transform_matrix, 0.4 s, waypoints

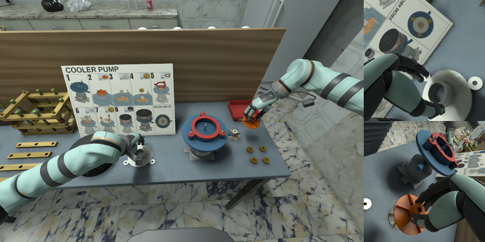R 514 -294 133, 0 -1 -100, -10 99 -1, 14, tips 13 26 104, 20 52 105, 5 51 105. L 442 150 47, 0 0 -100, -99 17 0, 51, tips 13 -8 105, 20 -71 105, 5 -71 105. Base. Head -2 41. Camera 150 -4 551, 65 -3 -76, -4 -100 1
right matrix: -0.995 -0.100 0.004 0.514 -0.100 0.995 -0.008 -0.294 -0.003 -0.009 -1.000 0.133; gripper: 0.014; thumb: 0.013 0.026 0.104; index: 0.020 0.052 0.105; middle: 0.005 0.051 0.105
left matrix: -0.171 -0.985 -0.002 0.442 -0.985 0.171 0.002 0.150 -0.002 0.002 -1.000 0.047; gripper: 0.051; thumb: 0.013 -0.008 0.105; index: 0.020 -0.071 0.105; middle: 0.005 -0.071 0.105
base: 0.000 0.000 0.000
head: -0.041 0.717

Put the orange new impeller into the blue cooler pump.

right matrix: -0.995 -0.101 -0.001 0.492 -0.101 0.995 -0.003 -0.213 0.001 -0.003 -1.000 0.213; gripper: 0.000; thumb: 0.015 0.042 0.098; index: 0.018 0.043 0.102; middle: 0.005 0.044 0.102
left thumb: 0.012 -0.007 0.105
